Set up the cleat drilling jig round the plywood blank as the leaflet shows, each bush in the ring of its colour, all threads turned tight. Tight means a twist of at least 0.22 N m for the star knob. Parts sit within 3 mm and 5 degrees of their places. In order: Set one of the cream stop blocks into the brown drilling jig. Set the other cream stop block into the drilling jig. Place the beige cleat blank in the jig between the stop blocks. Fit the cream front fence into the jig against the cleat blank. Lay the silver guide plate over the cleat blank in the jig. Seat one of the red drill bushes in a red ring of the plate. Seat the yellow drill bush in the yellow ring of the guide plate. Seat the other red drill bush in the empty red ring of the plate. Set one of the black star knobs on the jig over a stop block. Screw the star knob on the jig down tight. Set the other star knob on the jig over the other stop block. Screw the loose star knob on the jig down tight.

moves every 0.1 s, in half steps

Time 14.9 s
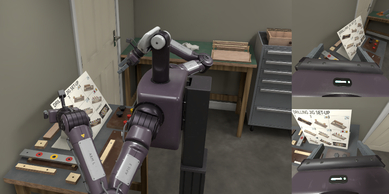C529 R459670646425566493497507600110e578657634 L409662517463536586593511536110e468684411

R502498498 L502498498
R502496498 L502496498
R502488498e500488500 L502488500e500490500
R502478500e500476500 L502478500e500478500
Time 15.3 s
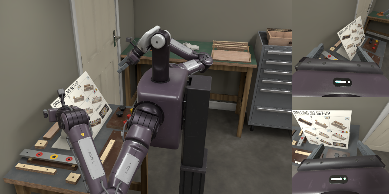C529 R459669646425566493497507600110e577656634 L408661517463536586593511536110e467683411

R502468500e500466500 L504468497e502468500
R504458499e498462502 L504460497e500460500
R504450497e496456503 L502450500e496452499
R502448498e497456505 L502448500e496450499
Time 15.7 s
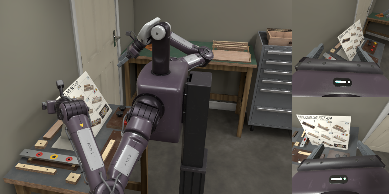C529 R460659646425566493497507600110e577648634 L409651517463536586593511536110e467675411

R502452498e496456503 L502452498e500452498
R502454500e498454502 L502454498e500454498
R502458500e500458500 L504458497e500460500
R502458500e500460500 L504458499e500460500
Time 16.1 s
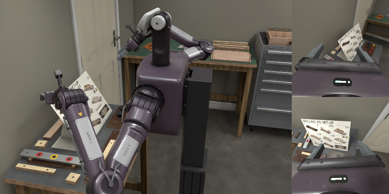C529 R459649646425566493497507600110e577638635 L409641517463536586593511536110e467665411

R502458498e498460500 L502458500e500458500
R502456498e498458500 L502456498e500458500
R502456500e500456500 L502456498e500458500
R502456500e500456500 L502456500e500458500
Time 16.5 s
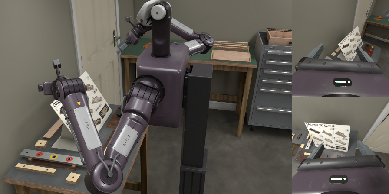C529 R459640646425566493497507600110e577629635 L408632517463536586593511536110e467655411

R504456497e500458500 L502458500e500458500
R504458497e500458500 L504458497e500458500
R502460500e500460500 L504460497e502460500
R502458500e498458502 L502458498e500458500
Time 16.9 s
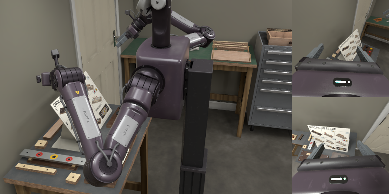C529 R459630646425566493497507600110e577619635 L409622517463536586593511536110e467646411

R502456498e498458502 L502456500e500456500
R502456498e500456500 L502458500e500458500
R502456498e500458500 L504458497e500458500
R504462497e500460500 L504460497e500462500
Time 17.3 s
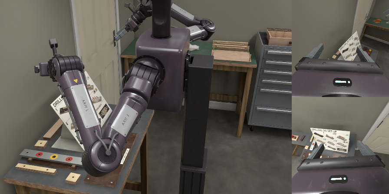C529 R459621646425566493497507600110e577610635 L409613517463536585593511536110e467637411

R504470497e502464498 L504468497e504470501
R502480500e504472497 L502480498e505480503
R502490500
hold
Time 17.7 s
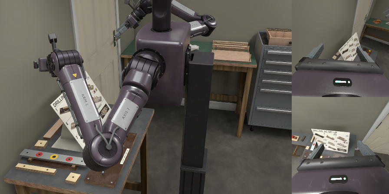C529 R459618646425566493498507600110e578604634 L409610517463536586593511536110e468632411

hold
hold
hold
hold
B500498493
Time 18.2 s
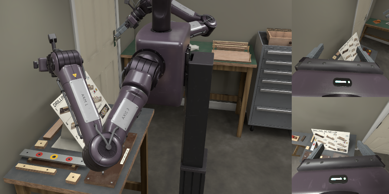C529 R459618646425566493497507600110e577604634 L408610517463536586593511536110e468632411

B500495479
B500491463
B500487450
B500484441
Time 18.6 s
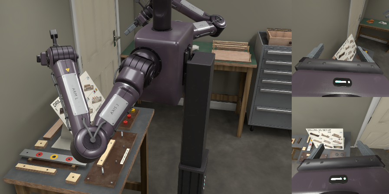C529 R476617657425566503510507599110e589604632 L409610535474536590596511524110e457632421

B500483434
B500482431
B500483432
L503498495 B500484438
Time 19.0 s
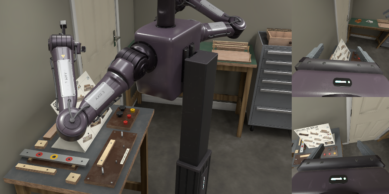C529 R503618672426566516528507596110e612604624 L415610564490536593599511506110e439632445

B500487447
B500490459
B500493473
B500497488
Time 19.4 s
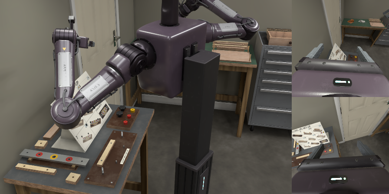C529 R525618678429566526541507591110e625604616 L423610584503536593599511493110e431632462

hold
hold
hold
hold
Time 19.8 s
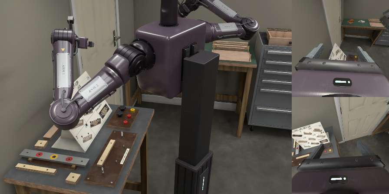C529 R524617677429566526540507591110e626604616 L422610583503536593599511493110e431632462

hold
L489512496494500501462
L470528489488502500500
L453540483482504499500
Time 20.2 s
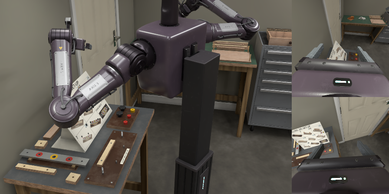C529 R524618678429566526540507591110e626604616 L420613582504540592599511491110e430630461

L440548481476504500500
L432554479474504500500
L427558477472504501500e475452510
L427560475471504499500
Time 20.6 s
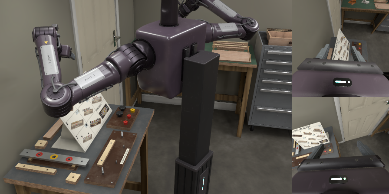C529 R524617677429566526541507591110e626604616 L403626578507559580599508486072e426617460

L429560477472504501500e465492544
L429562477470504501500e465484546
L429560477470504501500e465478548
L433558476472504503500e466478550
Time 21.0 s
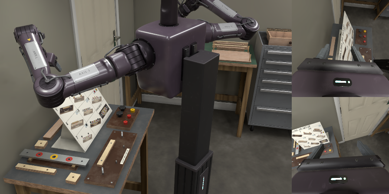C529 R524618678429566526541507591110e626604616 L386640573510575565598504481072e419614470

L438554478472504503500e468468550
L440550479474504502500e471454545
L442546481476504502500e479452544
L450540482478502504500e479460542
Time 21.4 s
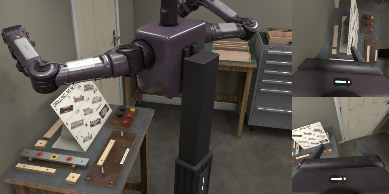C529 R524617678429566526541507591110e626604616 L373651569511586550597501477072e413606479

L461534484482502503500e482470537
L472524488488500502500e489482530
L480516491492500501500e492488524
L491508493494500501500e494488515
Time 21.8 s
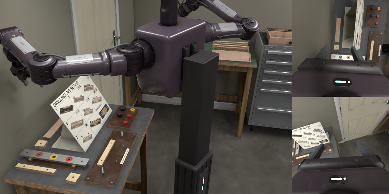C529 R524618678429566526540507591110e626604616 L366656567510590542597500476072e411601486

L497502496e498490511
L500500498
hold
L502500498
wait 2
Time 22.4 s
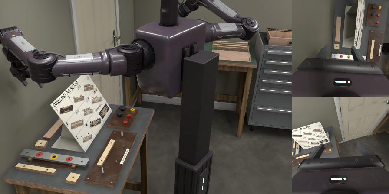C529 R524617678429566526541507591110e626604616 L366656567510591541597500476072e411600486

hold
L504498497
L505498495
hold
hold
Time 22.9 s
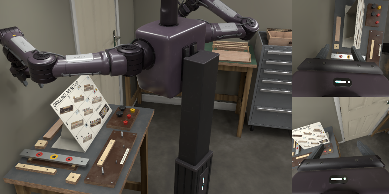C529 R524617678429566526540507591110e626604616 L366656567510590541597500476072e411600486

L502498500
hold
L498506498
L492524499e497500509
L486546500500498500500e498496511
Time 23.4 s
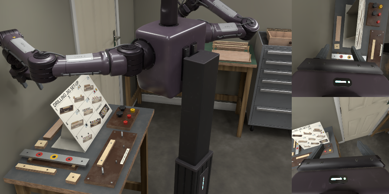C529 R524617678429566526541507591110e626604616 L365660567510590541597500476072e411600486

L486566500e495502507
L490582500500496500500e497516509
L496594499500496500500
L498598498500496502500
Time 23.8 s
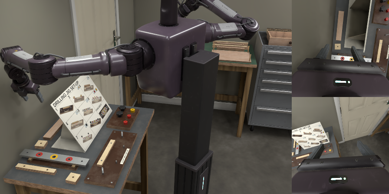C529 R524617678429566526540507591110e626604616 L363679567509591541598500479072e410603488

L498600498500496502500
L498598498500494500500
L500598498
L500600498500496502500
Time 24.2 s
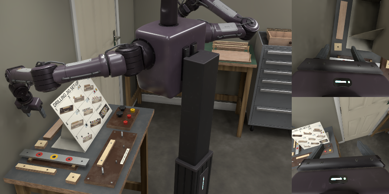C529 R524617678429566526541507591110e626604616 L362701567508591541598500482072e410611491

L500600498500496502500
L502596498500496500500
L502588500500496500500
L502576500500496502500
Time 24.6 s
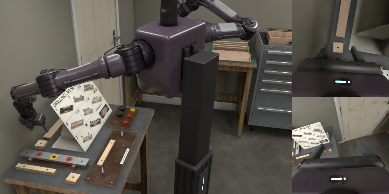C529 R524617678429566526541507591110e626604616 L362722567507591541599499485072e411621498

L502560498500496502500
L502546498
L502532498
L502520498
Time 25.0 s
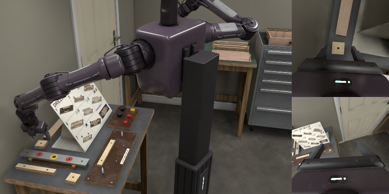C529 R524617678429566526541507591110e626604616 L362732567506591542599500486072e412627503

L502512498
hold
hold
L502498498
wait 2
L500508498
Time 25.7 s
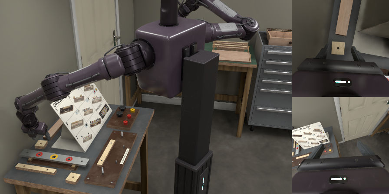C529 R524617678429566526540507591110e626604616 L362733567506591541599500486072e412628504

L499520496502498500500
L501530496
L501532496500500500500
L502524498
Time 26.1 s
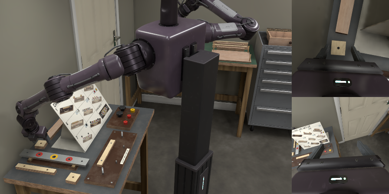C529 R524617678429566526541507591110e626604616 L361739567506590542599500487072e414632509

L502516498
L502510498
hold
L502500498
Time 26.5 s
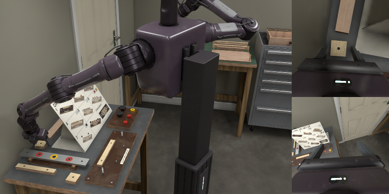C529 R524617678429566526540507591110e626604616 L361742567506591542599500487072e415634511

hold
L504498497
hold
hold
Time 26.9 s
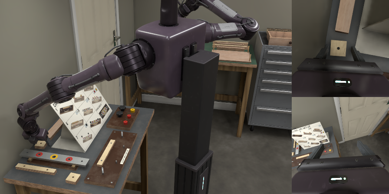C529 R524617678429566526541507591110e626604616 L361742567506591542599500487072e415634511

L502498498500500500467
hold
hold
hold
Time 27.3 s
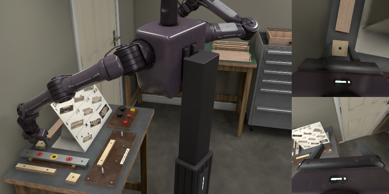C529 R524617678429566526541507591110e626604616 L361742567506591542599500487050e415634511

hold
hold
L502494498500498500500
L502478498500494500500
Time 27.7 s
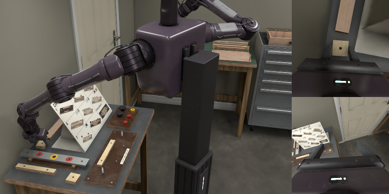C529 R524618678429566526540507591110e626604616 L361741567505591542599500488049e415634511

L499458496500488500500
L498438490500478500500
L495428483500470500500
L486428464502466500500
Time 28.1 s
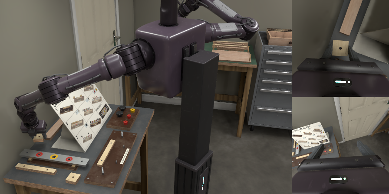C529 R524617678429566526540507591110e626604616 L360730565498591542600500503049e413627496

L481442444502466500500
L488466429500464500500
L506488424500462500500
L535498429500462500500
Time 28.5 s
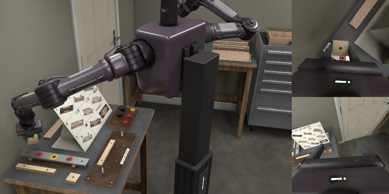C529 R524617678429566526540507591110e626604616 L359722549485591539594500534049e416622479

L562498443502464500500
L578498457502464500500
L583498464500464500500
L586498470500464500500
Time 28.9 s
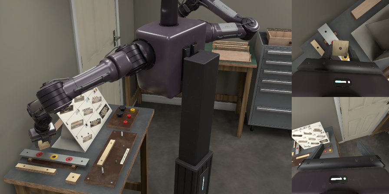C529 R524617677429566526540507591110e626604616 L375721539475590534581500559049e424617463

L583500474500464500500
L571500478500468500500
L558500482500476500500
L542500487500482500500
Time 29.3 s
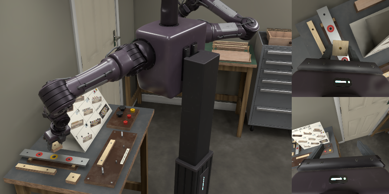C529 R524617678429566526540507591110e626604616 L390722535468590528566500575049e428613457

L531500491500488500500
L519498495500494500500
L510500496500496500500
L506500497
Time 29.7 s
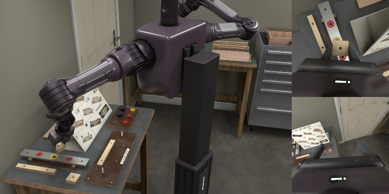C529 R524617678429566526541507591110e626604616 L393722534466590526562500579049e429612456

hold
hold
B499500501
B492496506
B480489515
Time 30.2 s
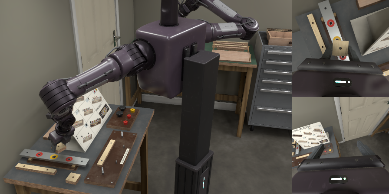C529 R523618677429566526540507591110e626604616 L394722533466591526561500579049e431612455

B467481525
B458475532
B452472536
B453473536
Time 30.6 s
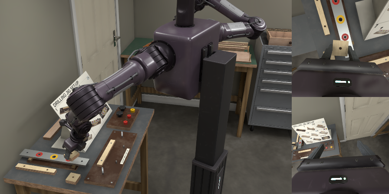C529 R530617673427566520533507594110e639605621 L412722519464591523555500583049e459611443

B458476533
B467481526
B479488516
B493495506
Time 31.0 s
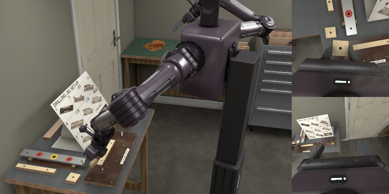C529 R540617670425565513524507597110e649604628 L436721505462590520547501588049e484612435

hold
hold
hold
hold
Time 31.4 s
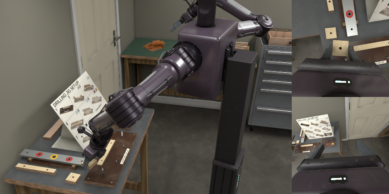C529 R537618671426566513524507597110e648604628 L434722506463591520547500588049e484612435

hold
hold
hold
hold
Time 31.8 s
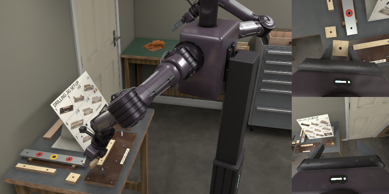C529 R539617670426566513524507597110e649604628 L435721505462590520547500588049e484612435

hold
L512500500500494500500
L526500500500488500500
L538502500500480500500
